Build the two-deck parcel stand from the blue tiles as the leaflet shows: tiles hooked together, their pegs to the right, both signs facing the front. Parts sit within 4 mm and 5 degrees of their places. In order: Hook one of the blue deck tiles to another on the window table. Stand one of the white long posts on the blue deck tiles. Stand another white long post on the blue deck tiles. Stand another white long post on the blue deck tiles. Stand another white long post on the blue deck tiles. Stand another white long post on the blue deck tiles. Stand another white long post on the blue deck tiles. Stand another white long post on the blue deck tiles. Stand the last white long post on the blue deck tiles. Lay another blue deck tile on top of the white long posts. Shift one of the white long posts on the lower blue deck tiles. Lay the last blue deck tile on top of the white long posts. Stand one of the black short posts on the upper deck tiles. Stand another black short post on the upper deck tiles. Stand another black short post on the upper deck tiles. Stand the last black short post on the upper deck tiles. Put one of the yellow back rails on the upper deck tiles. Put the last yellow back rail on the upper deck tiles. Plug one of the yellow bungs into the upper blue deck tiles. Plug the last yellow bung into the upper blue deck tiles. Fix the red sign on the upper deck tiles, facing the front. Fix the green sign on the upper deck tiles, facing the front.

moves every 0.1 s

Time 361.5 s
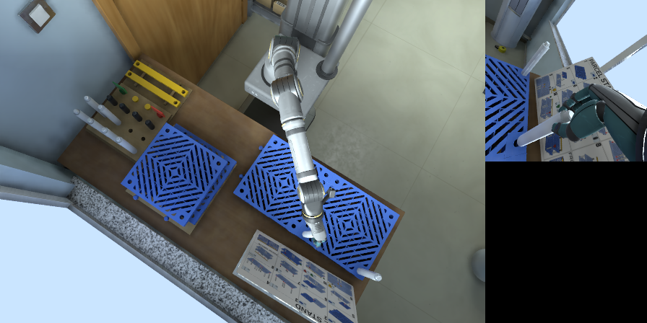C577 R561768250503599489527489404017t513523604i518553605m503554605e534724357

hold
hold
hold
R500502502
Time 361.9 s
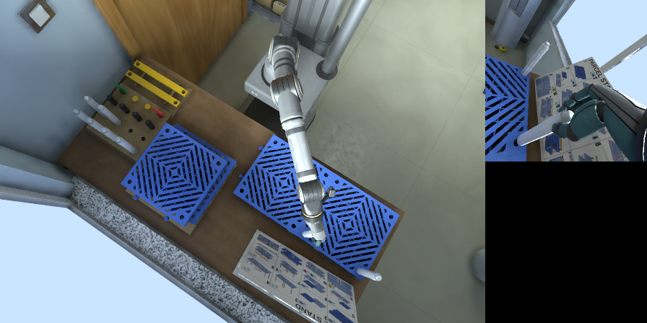C577 R560768250503599489527489404017t513523604i518553605m503554605e533723357

R500504503
R500508503
R499511502
R499509501
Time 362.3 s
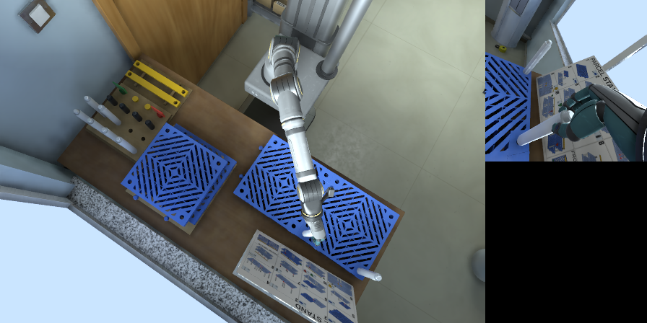C577 R561771251503599489527489404017t513523604i518553605m503554605e533723357

hold
hold
hold
R500502500t501515495i499492497m501495498
R500504498t500505499i500497499m500498499
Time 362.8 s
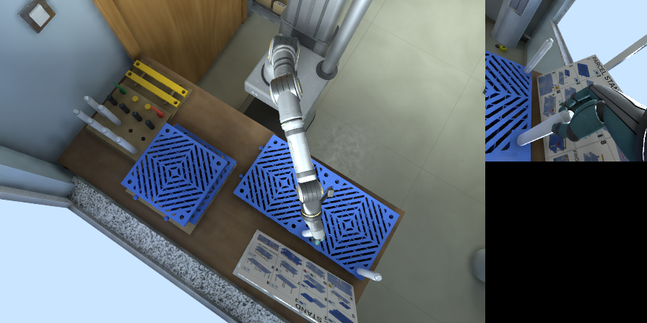C577 R561773251503599489527489404017t513523604i518553605m503554605e533723357

R499505498t500499500i500501500m500501500
R499504498t500499500i500501500m500501500
Rt500498500i500502500m500502500
R499498500t500498500i500502500m500502500
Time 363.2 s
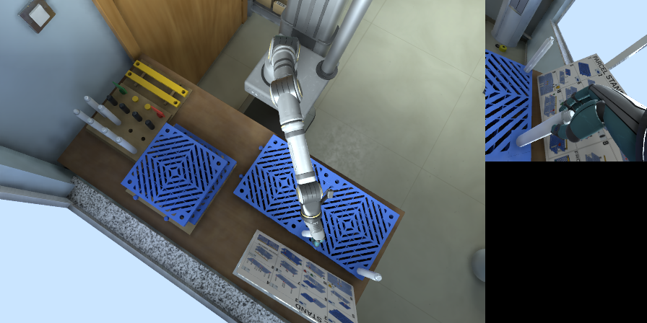C577 R561774250503599489527489404022t513521604i518555605m503556605e533724356

R499487501t500494500i500506500m500506500
R498473501t500490500i500511500m500511500
R495462503500501499500i500511500m500510500
R489459507500503499500
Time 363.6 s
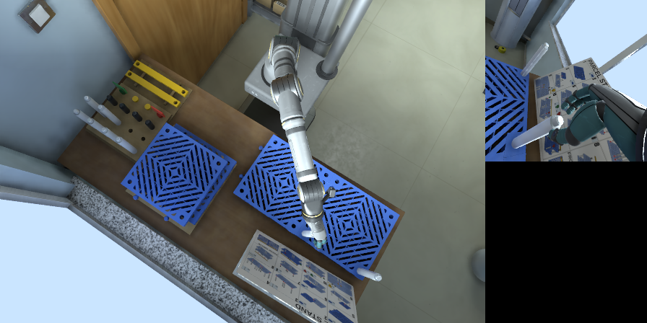C577 R560765251503599489527488404041t513512605i518566605m503566605e534723357

R475469516499508498500m500503500e486474519
R461480524499512497500
R449492532499516496500
R443497535498518496500
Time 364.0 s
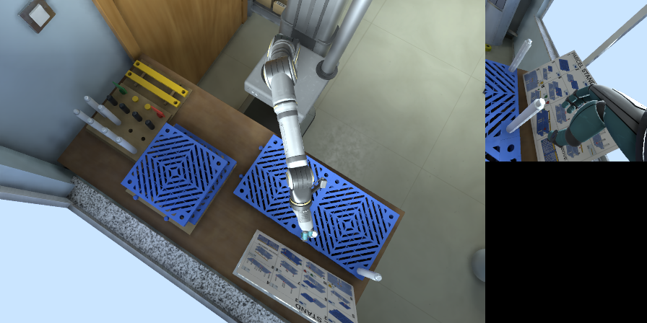C577 R547759258505599487512486402044t513511604i518568605m503568605e528713366

R440500537498519496500
R439500538498520496500
R439499538499520495500
R440499537499520495500
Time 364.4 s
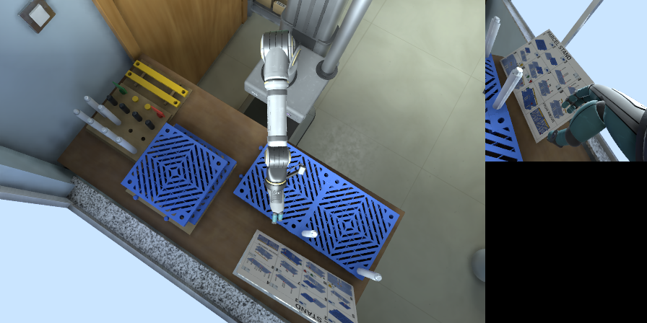C577 R529759269507598483491484402044t513511604i518568605m503568605e525702380

R440500537499520495500
R440500537499520496500
R440500537499520496500
R440499537498519496500
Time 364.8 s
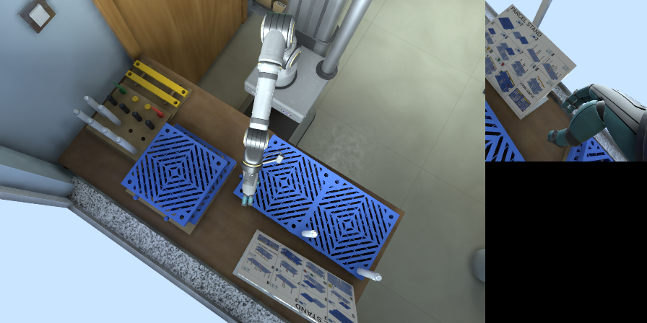C577 R505759283508597479464483408044t513511604i518568605m503568605e525697391

R440500537498519496500
R439500537498520496500
R440500537499520495500
R440500537499520495500
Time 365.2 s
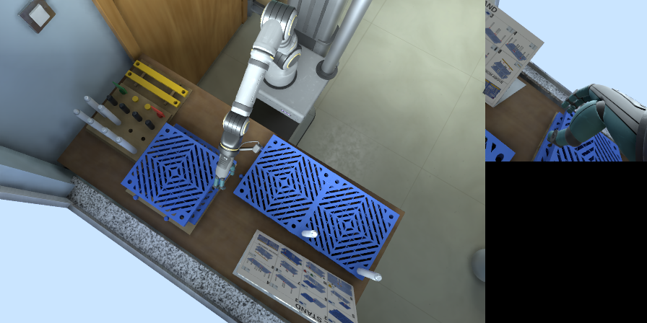C577 R485759295508596475443483420044t513511604i518568605m503568605e525695397

R440500537498519496500
R440500537498519497500
R440500537497519497500
R441500537497519498500
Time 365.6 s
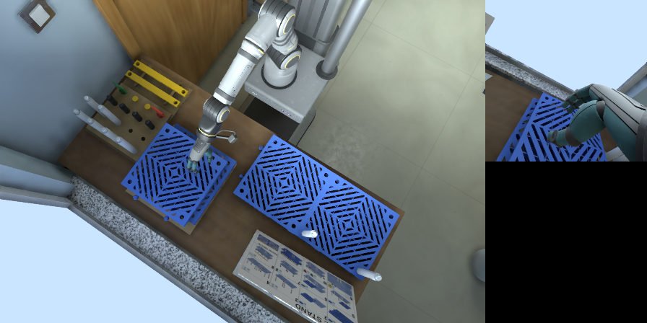C577 R464759308506595470425484435044t513511604i518568605m503568605e524695400

R441500537496519499500
R441500537496519500500
R441500537496519500500
R441500537496519500500
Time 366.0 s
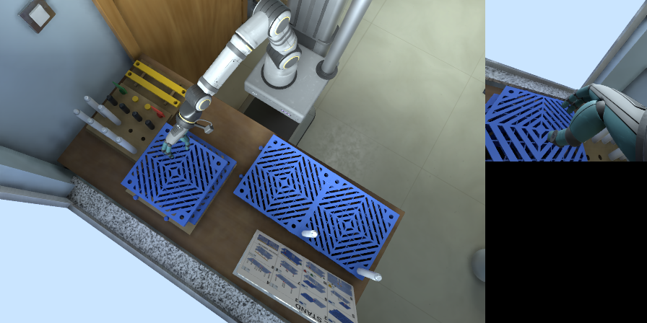C577 R443759320499594465413482455044t513511604i518568605m503568605e521695401

R441500537495520500500
R441500537495520500500
R441500537495520500500
R442501537495520500500
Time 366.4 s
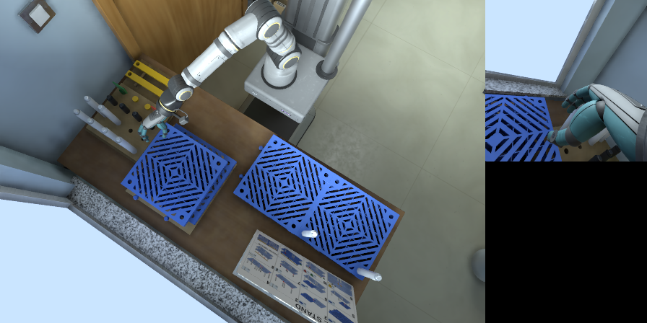C577 R422759332491591461404481478044t513511604i518568605m503568605e515697400

R442501537495520500500
R442501537495520501500
R442500536495520501500
R442500536495520501500
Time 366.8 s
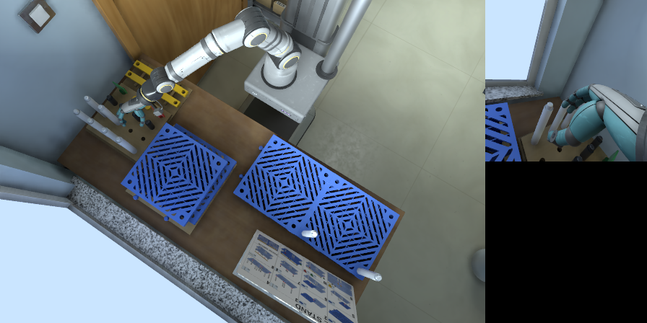C577 R404759343483589458402480499044t513511604i518568605m503568605e507702397

R442500536495520500500
R441500536495520500500
R442502535496520500500
R444504534496519501500
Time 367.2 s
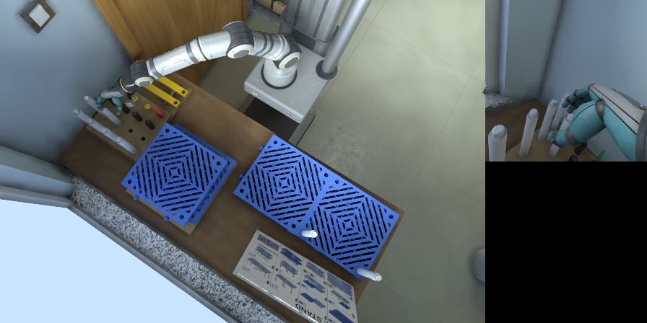C577 R381759357472587459405482526044t513511604i518568605m503568605e496711392

R452515529496516501500
R462526523497512501500
R476534514498508501500
R488532507
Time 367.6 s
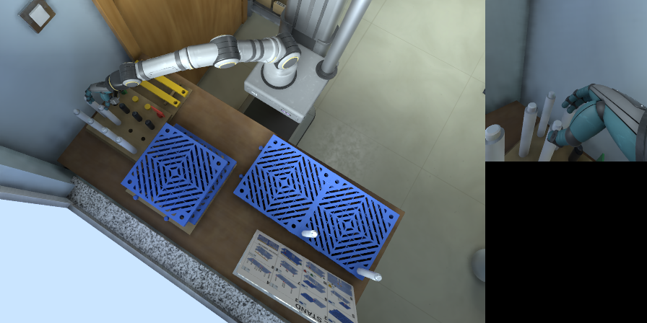C577 R368768365466585460410483540044t513511604i518568605m503568605e486724391

R496522502
hold
hold
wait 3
R501500499
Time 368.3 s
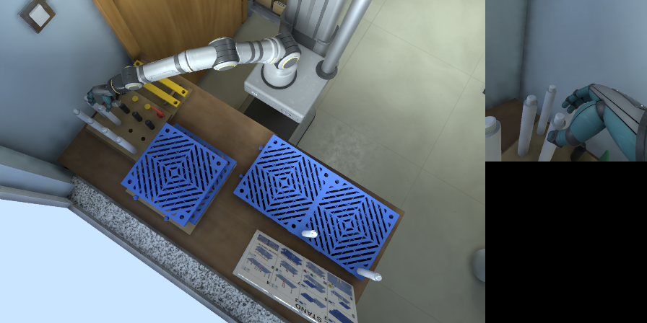C577 R368772365465585460410482540044t513511604i518568605m503568605e485726390

hold
hold
hold
R500505500t500504500i500497500m500498500
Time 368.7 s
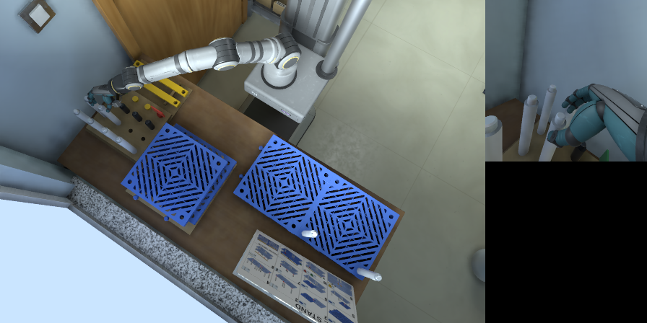C577 R368772365465585460410482540044t513511604i518568605m503568605e485726390

R500511499t500506500i500495500m500495500
R500516499
R500515499t500504500i500495500m500495500
R500510500t500504499i500498500m500499500
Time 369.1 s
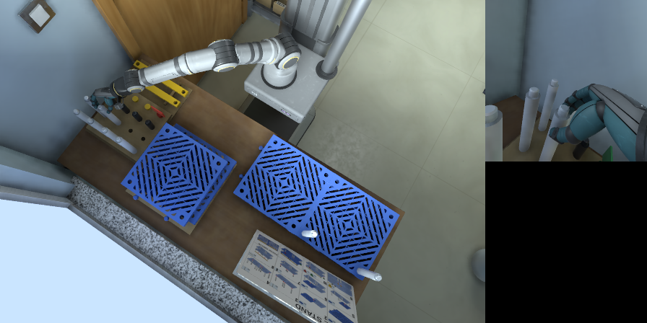C577 R368777364465585460410482540033t513516605i518562605m503562605e484727389

Rt501513497i499492499m500496499
Rt500502500i500499500m500499500
Rt500509498i500494499m500496499
Rt499494502i500503501m500500501
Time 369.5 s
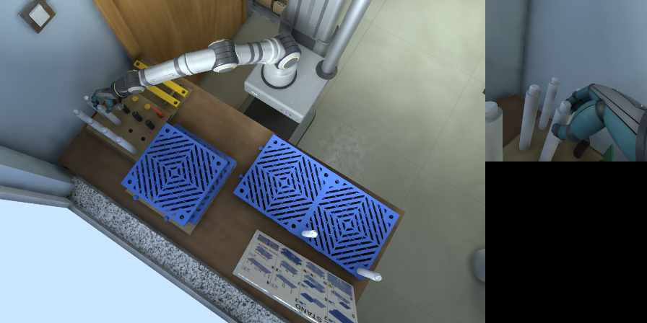C577 R368777364465585460410482540023t513523603i518558605m503560604e484727389

Rt500503501i500493501m500494501
Rt503518498i500486497m500487497
Rt504525494i500482494m501483492
Rt504529490i499482493m501483491
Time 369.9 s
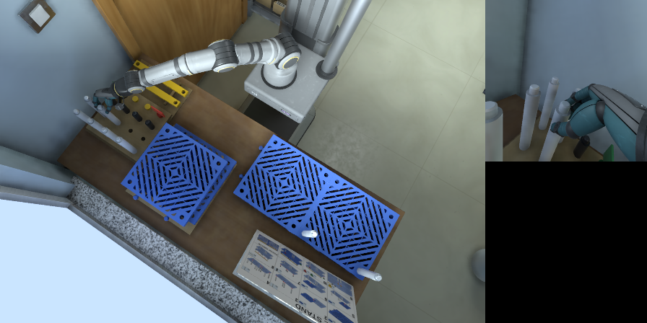C577 R368777364466585460410482540017t515523606i519555605m503552603e484727389

Rt503533486i499482493m501484490
Ri499482493m501484490
hold
Rm503488493
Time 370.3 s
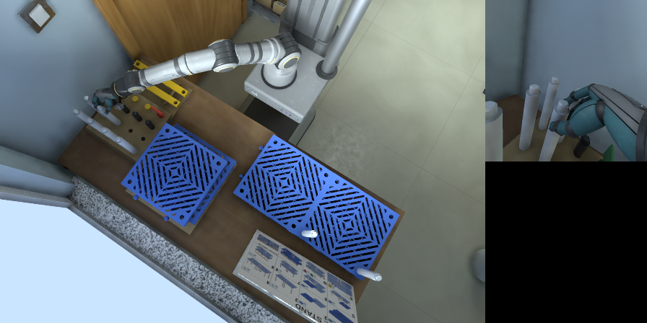C577 R368777365466585460410482540016t517523606i521554605m502549601e484727389

hold
hold
R500486499
R500472499
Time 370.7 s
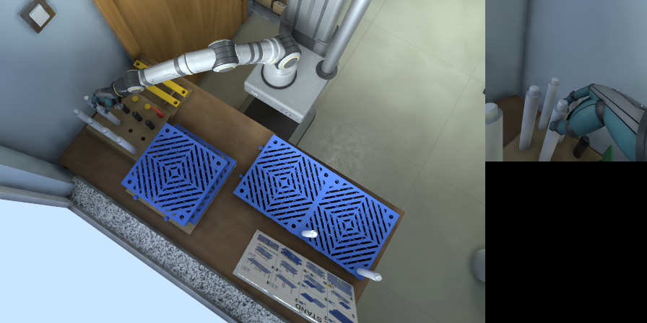C577 R368775364466585460410483540014t518524606i522555605m501547600e484727389

R500452499
R501443499
R508439496500498500500
R518445490500495500500
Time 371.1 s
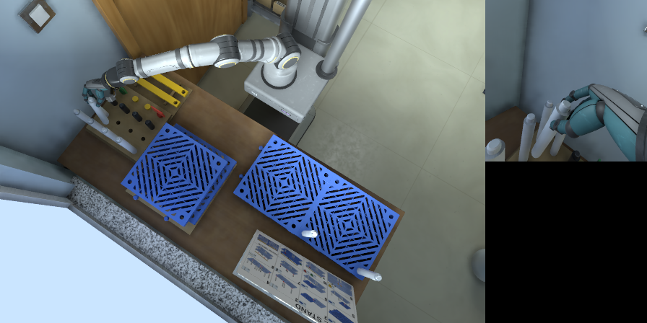C577 R369757364466585460410482539013t517525605i523556605m501545599e486723391

R533459480500491500500e526464507
R545475472500487500500
R554488466500485499500
R558495464500483499500
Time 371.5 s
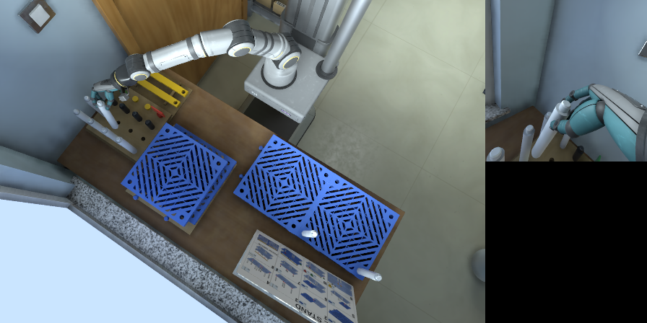C577 R385748354472585455405482526013t517525605i523556605m501545599e497710393

R559499464501483499500
R559500464501482499500
R558500463500482499500
R558500463500481499500
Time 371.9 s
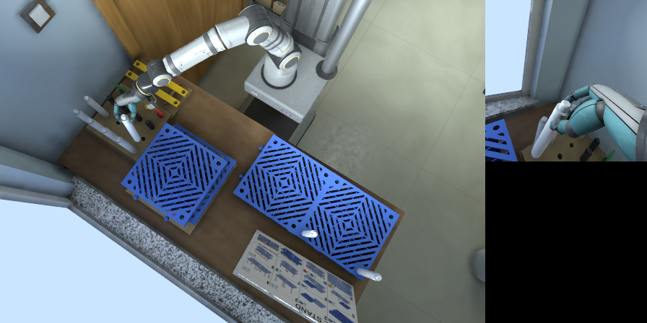C577 R406748342482585451402482505013t517525605i523556605m501545599e509701397

R558500464500481499500
R558500464500481499500
R558500464500481499500
R558500463500481499500
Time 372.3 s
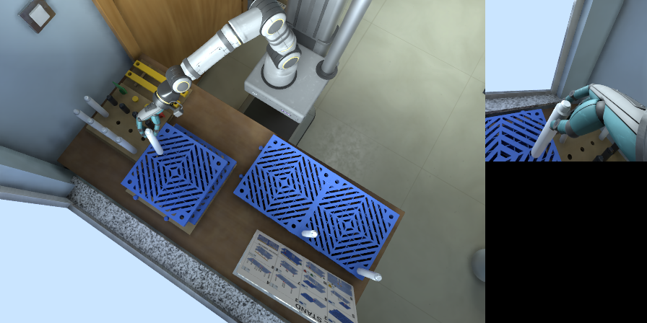C577 R426748330493586449403482483013t517525605i523556605m501545599e517696402

R558500463501480499500
R558500463501480499500
R557500463500480499500
R557500463500480498500
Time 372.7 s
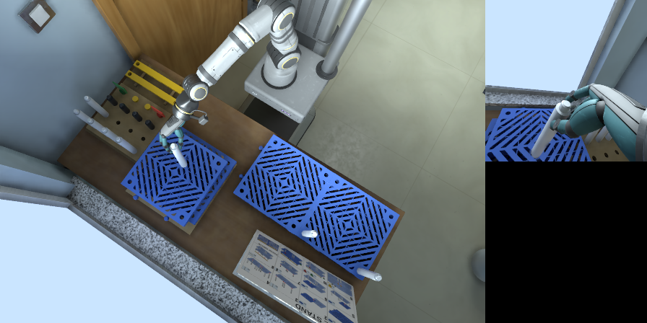C577 R447748317506586449409483461013t517525605i523556605m501545599e523694404

R557500463500480498500
R558500463500480499500
R558500463500480499500
R558499463500480499500
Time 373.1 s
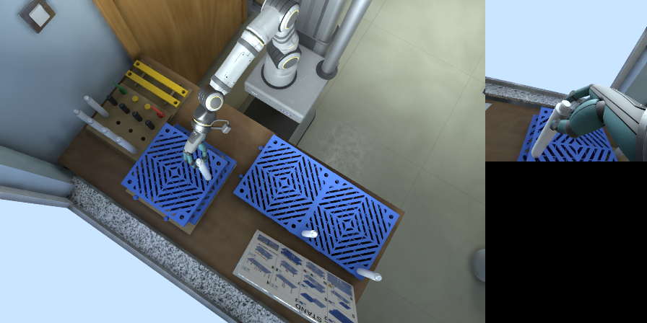C577 R468748305519586453421484441013t517525605i523556605m501545599e526694404

R557499463500480499500
R557499463500480499500
R557500463500480499500
R558500463500481500500
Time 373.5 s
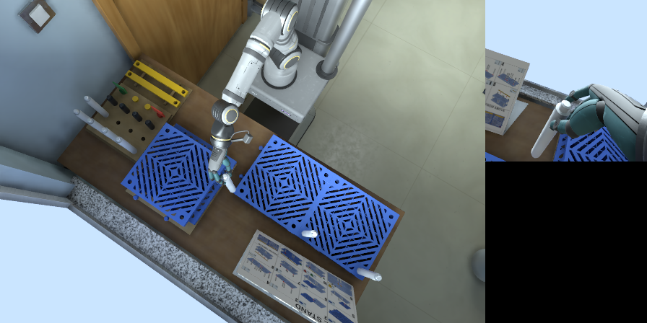C577 R489748293530586459437485424013t517525605i523556605m501545599e526694401

R558499463500481500500
R558499463500481499500
R558499463500481499500
R557500463500482499500
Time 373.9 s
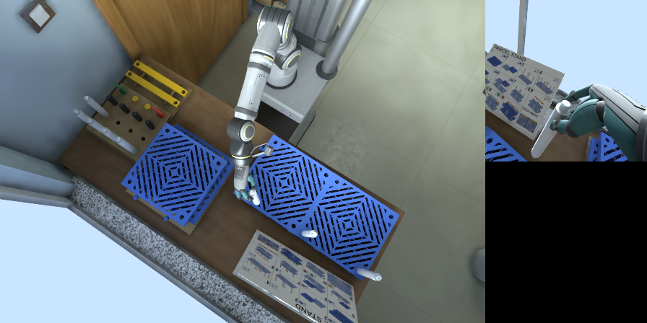C577 R509748280538586467456486411013t517525605i523556605m501545599e523696395

R558500463500482499500
R558500462500483499500
R558500462499483499500
R557503463499484499500
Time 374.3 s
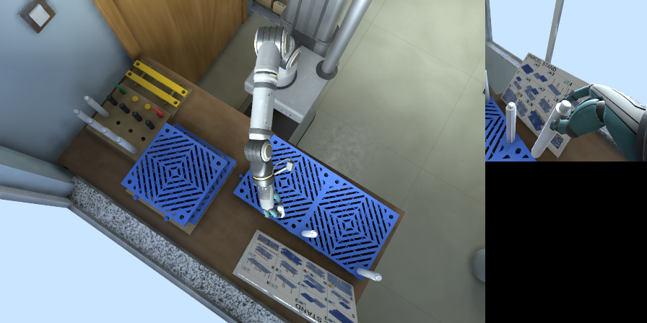C577 R530748268545586476475486404013t517525605i523556605m501545599e521701384

R554512465499484500500
R549523468500486500500
R538539476500489500500
R526549483499493499500
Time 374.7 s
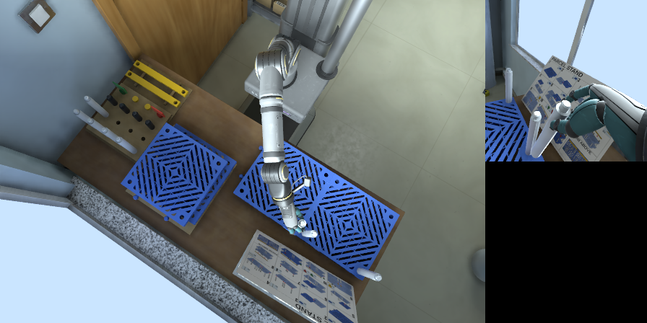C577 R547757258548586484491487401013t517525605i523556605m501545599e521710370

R513549492
R504540497
R500524500
R499511501500500500500
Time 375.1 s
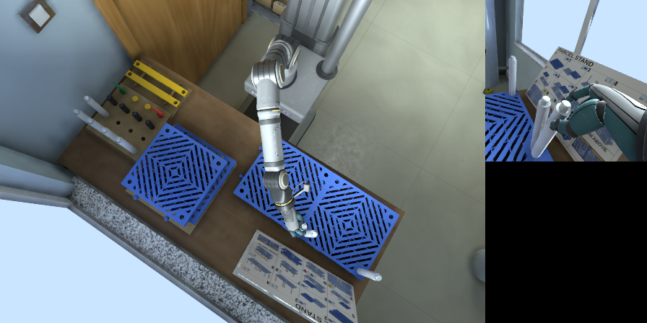C577 R549770256549586484493486401013t517525605i523556605m501545599e519716366

hold
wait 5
R498499501
hold
hold
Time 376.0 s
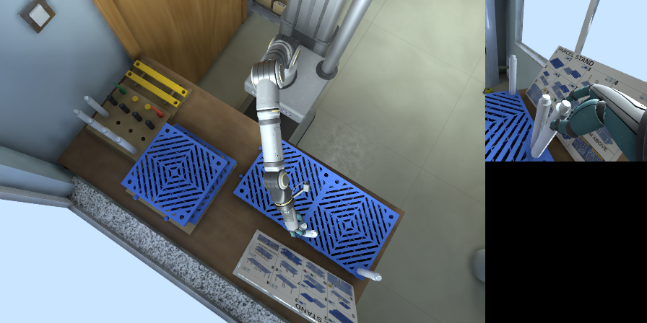C577 R549771257549586484493486401013t517525605i523556605m501545599e519716366

hold
R499500501500500503500
R499502501501500506500
R499503501501500508500
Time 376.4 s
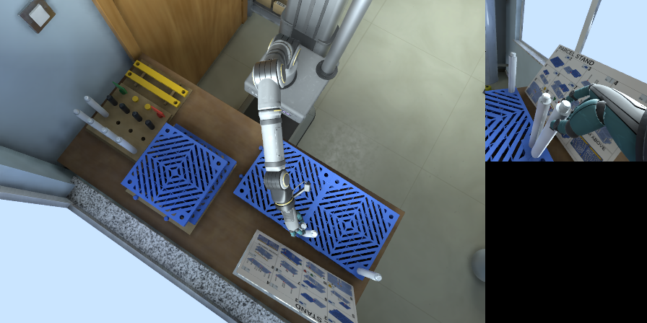C577 R549771257545588485494486401013t517525605i523556605m501545599e520715366

R498504501501500509500
R497504501501500508500
R498504501501500508500
R498502500
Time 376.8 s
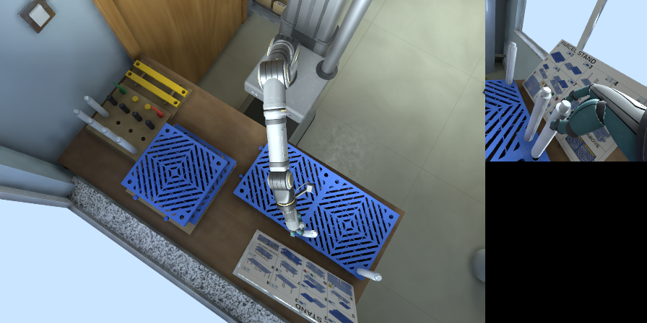C577 R548773257537592486495487401013t517525605i523556605m501545599e523714365

R499500500500500503500
hold
hold
hold
R498496502
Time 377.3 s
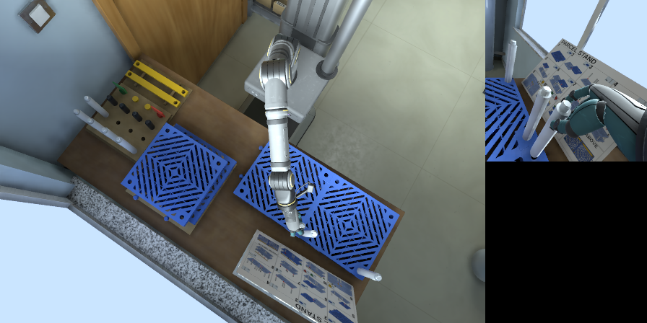C577 R548773257535592486495487401012t517525605i523556605m501545599e524714365

R496494503
R496493503
hold
R499498501
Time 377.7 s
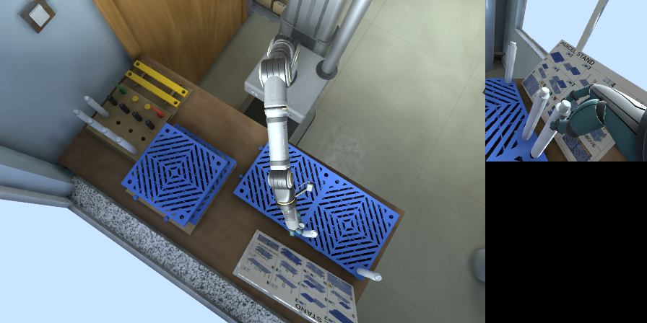C577 R547771258535592486495487401012t517525605i523556605m501545599e524713366

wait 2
R500500501
R500502501
R501506501
R500510501
R500509501
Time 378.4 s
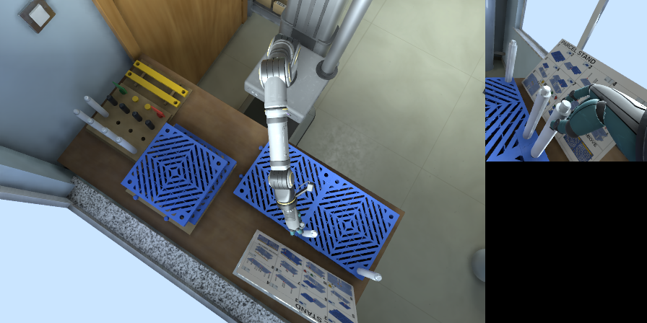C577 R548773258535592486495486401012t517525605i523556605m501545599e524714366

hold
R499500500
hold
hold
R500502500t500524491i496485495m502494496
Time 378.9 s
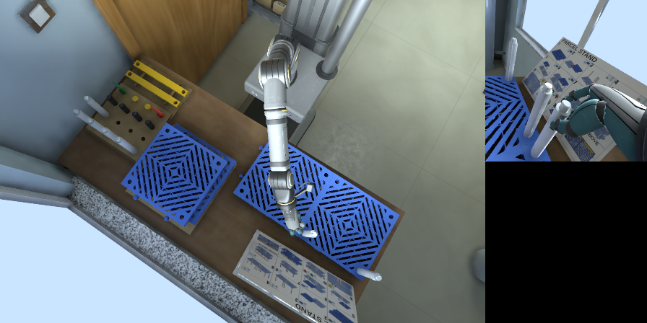C577 R548775258535592486495487401012t517525605i523556605m501545599e524714365

R500505500t500508498i499495499m501498499
R501506500t500499500i500501500m500501500
R500504501t500499500i500501500
Rt500498500i500501500m499502500
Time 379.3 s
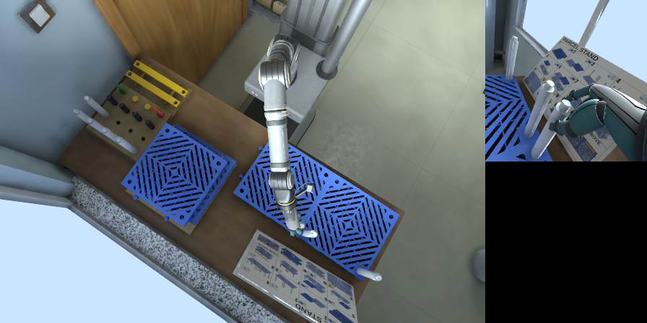C577 R548776258535592486495486401016t518523606i523558606m501546599e524715365

R499499501t500498500i500502500m499503501
R499490500t499493500i500505500m499507502
R499479500t497488499i497510500m500515504
R500466500t496488499i497511500m500518504
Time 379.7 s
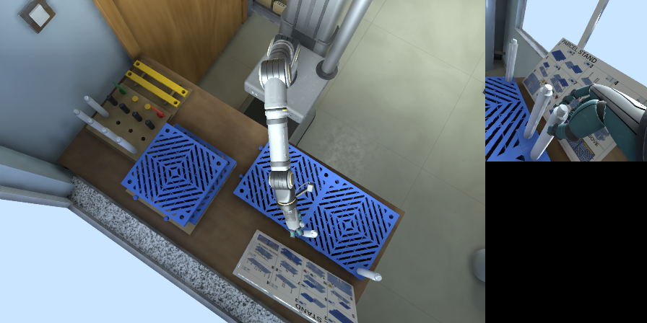C577 R548772257535592486495486401032t516515605i522565606m500556602e524714366

R500459501t496492499i496506500m502514503
R500461501i497501500m502508502
R499468501t498499500m503503501
R499481500t499500500
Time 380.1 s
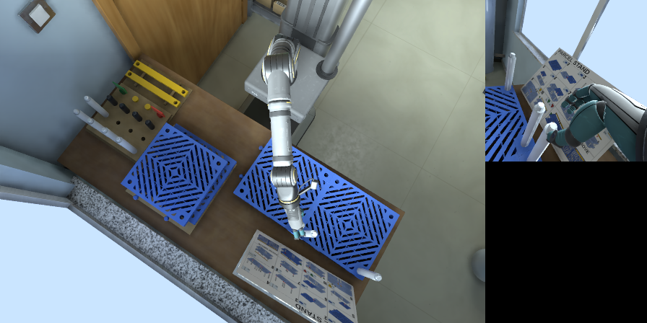C577 R548760258535592486495486401045t513510605i519568606m503567605e526711368

R499490500i499500500
hold
hold
Rm500501500
B500499500
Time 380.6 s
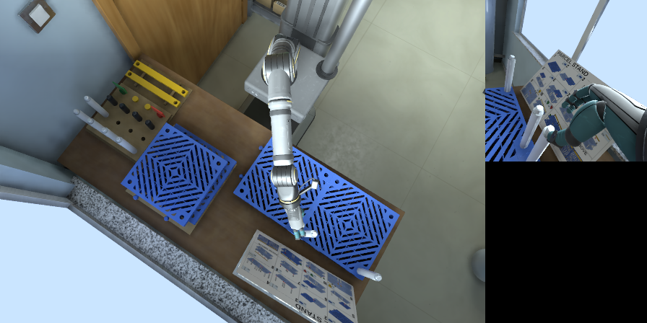C577 R548759258535592486495487401045t513510605i518568606m504568605e527711368

B500491500
B500476500
B500460500
B500448499
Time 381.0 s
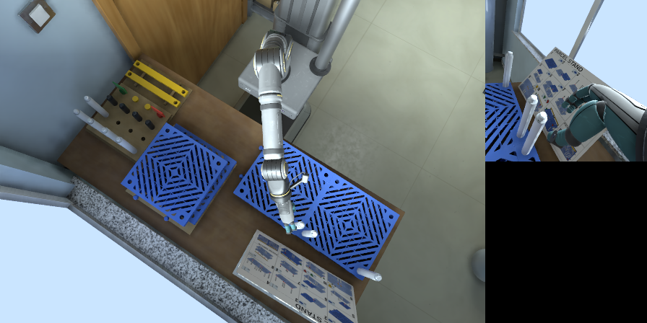C577 R539759264535592486495486401045t513510605i518568606m504568605e519711373

B500443499
B500444499
B500451500
B501463500
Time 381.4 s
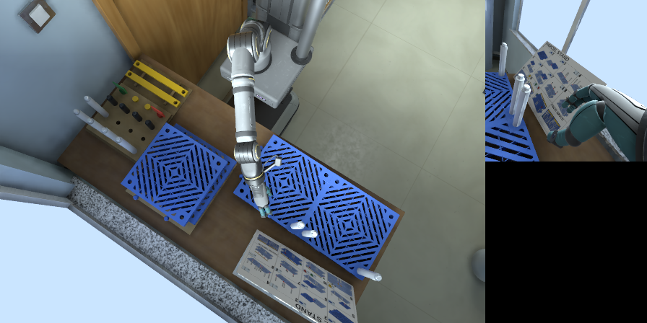C577 R522759275535592486495486401045t513510605i518568606m504568605e501711385

B501480500
hold
hold
hold
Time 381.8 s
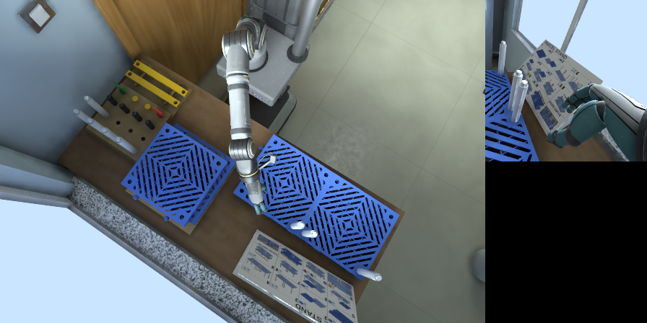C577 R518759277535592486495487401045t513510605i518568606m504568605e497711387

hold
hold
hold
R489499511500503501500
R478499522500505501500
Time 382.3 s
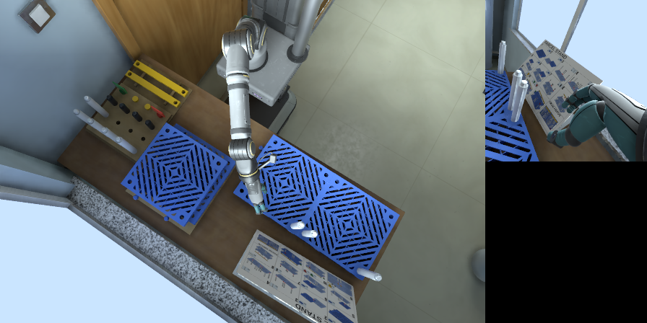C577 R518759277535592486495487401045t513510605i518568606m504568605e497710388

R465499536500509502500
R458499543501510503500
R454499548501512504500
R452499549502512503500
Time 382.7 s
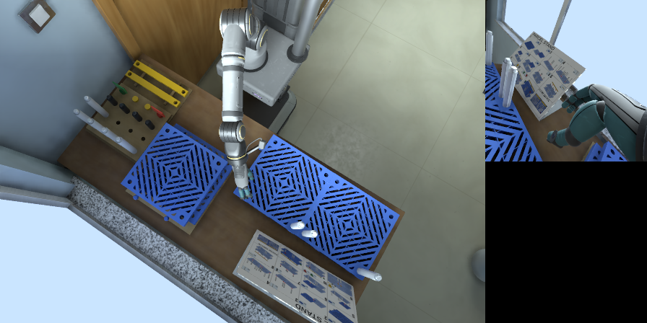C577 R504759290530594482484486402045t513510605i518568606m504568605e495701401

R452500549502512503500
R451500549502512503500
R451500549501513504500
R451499549501513504500
